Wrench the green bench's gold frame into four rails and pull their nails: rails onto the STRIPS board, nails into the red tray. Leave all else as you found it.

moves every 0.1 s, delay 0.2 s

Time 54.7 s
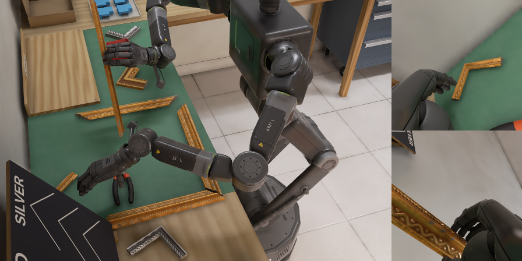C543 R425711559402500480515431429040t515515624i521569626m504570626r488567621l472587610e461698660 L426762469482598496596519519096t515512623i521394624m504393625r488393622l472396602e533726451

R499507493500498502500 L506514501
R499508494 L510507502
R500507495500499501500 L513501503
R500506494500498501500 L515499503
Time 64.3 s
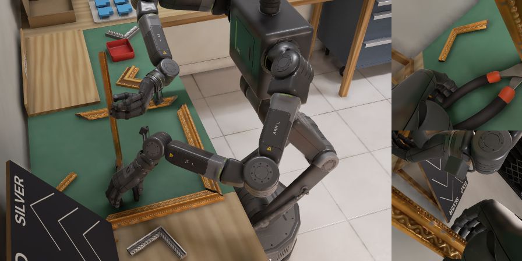C543 R437711500407492465535508407040t514514624i521569626m503569625r487567621l472587610e455675607 L444774471500600500595500531064t515490625i520412625m504412625r487413622l473413609e541728449

R508499480510500503500 Lt504448483r500506500
R507497483508500503500
R505493490
R502488498
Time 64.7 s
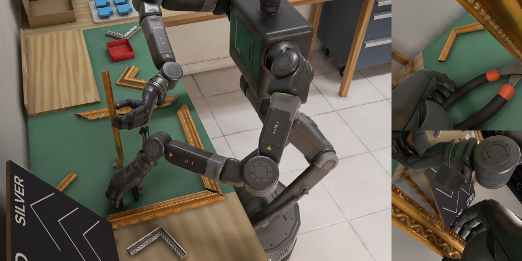C543 R440712490407493464533525409040t515514624i523569626m504569625r487566622l472587610e459672597 L444774471500600499595500531064t517491625i520412625m503412625r487414622l473413609e541727449

R498483509496500499500r500496499
R495480517493500497500 L500499501t502448483m501514498
R493479524490500496500 L498499500500503500500
R492479526489500497500e491501530 L496499499500506500500
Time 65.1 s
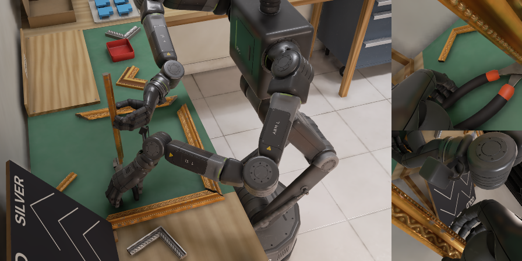C543 R441708488407493464533527410040t515514624i523569626m504569625r487566622l472587610e460668595 L444774471500600500595500531064t517491625i520412625m503412625r487414622l473413609e541727449

R492479526488500497500e492502530 L494499499500507500500
R493480524489500497500 L494499499500506500500
R495487516493500498500 Lt501448483i501534495r501506499
hold
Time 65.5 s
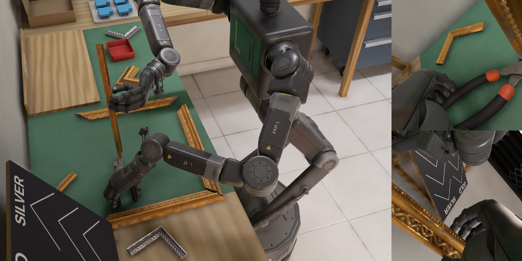C543 R438699498407492465534511407040t516514624i523569626m504569625r487566622l472587610e457669608 L443774470500600499597500525063t517491625i520412625m503413625r487414622l473413609e540727449

R501498501
hold
hold
hold
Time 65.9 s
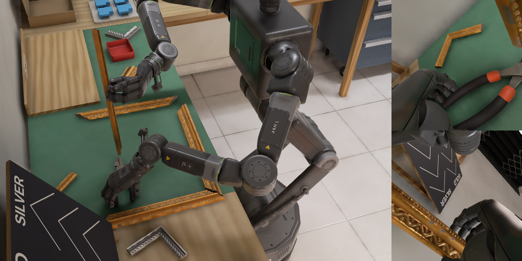C543 R436696502407492465535505406040t516514624i523569626m504569625r487566622l472587610e455670613 L441774470500600500597500522064t516491625i522412625m504413625r488414621l473413609e540727449

L500499501500501500500
R501499503 L501499502
hold
hold
Rm500487496r501496499
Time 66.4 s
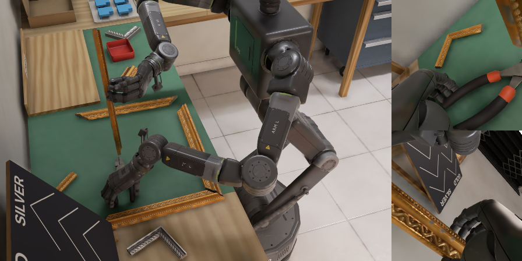C543 R436696502407492465535505406040t516514624i523569626m504569625r487566622l472587610e456670613 L441774470500600500598500522064t516491625i522412625m504412625r488414621l473413609e540727449

hold
R498498509498504495500 Lt500472495i499517499m500507499r500503500
R494496522496512487500 Lt501500500i500501500m500501500r500501500
R490495532494518481500 Lt500501500i500499500m500499500r500499500l500499500
R489495535493520479500e501494509 Lt500501500i501498500m500498500r500498500l500498500
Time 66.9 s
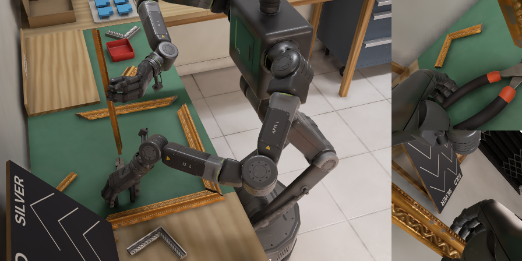C543 R436696503406494467533503406040t516514624i523569626m503569625r487566622l472587610e455670614 L441774470500600500598500522064t515491625i521412625m504412625r488414621l473413609e540727449

R488496534493520479500e501494509 L500495501t499500500i500498500m500497500r500497500
R487495534493521479500e501495509 L500487501t500501500i500498500m500497500r500497500l501500500
R487496534493521479500e500497511 L500479502t500507499i500492500m500492500r500492500l500496499
R488498534493520479500e500498512 L500477504t500512499i500489500m500488500r500489500l500492497
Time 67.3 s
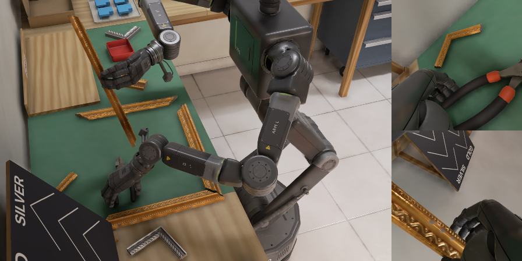C543 R431696517402520493505488401039t516514624i523569626m503569625r487565622l472587610e455668618 L442773470500600500598500522070t516495624i522409625m504410625r488412621l473411609e540727449

R487503536493517479500 L498479509t500512500i499491500m500487501r500487500l499490496
R484511542493513480500 L497488518t500507500i499494499m500492500r500492500l500494498
R486512536495508485500 L497494519t500501500i500498499m500498500r500498500
R493506519497503493500 L498498511i500501500m500502500r500502500l500499500
